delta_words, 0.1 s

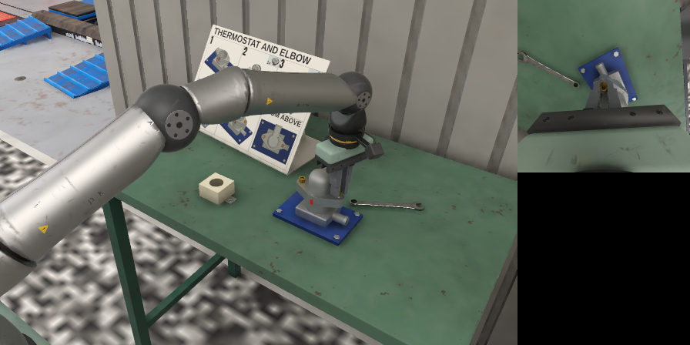R 170 605 811, 0 100 0, -84 0 -54, 12. Base. Camera 704, 0 57 82, 100 0 0

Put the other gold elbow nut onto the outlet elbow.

R down 3 near 1 cw 1 open 15 B500500500
